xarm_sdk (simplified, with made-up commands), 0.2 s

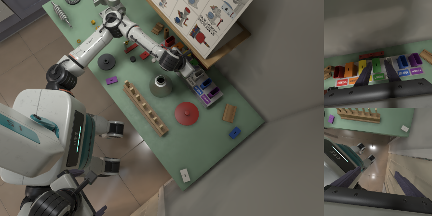R 250 -170 329, 0 0 -100, 64 -77 0, 128. L 595 395 132, 44 37 -82, 64 -77 0, 46. Camera 474 -51 1063, -1 23 -97, 100 6 0
right.set_servo_cartesian([249.5, -169.9, 328.5, -179.9, -0.1, 40.0])
right.set_gripper_position(850)
left.set_servo_cartesian([594.6, 395.3, 132.1, -179.9, -35.3, 39.8])
left.set_gripper_position(307)

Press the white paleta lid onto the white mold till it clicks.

right.set_servo_cartesian([249.7, -170.1, 328.2, -179.9, -0.1, 39.9])
left.set_servo_cartesian([596.0, 350.8, 138.1, -179.9, -35.3, 34.2])
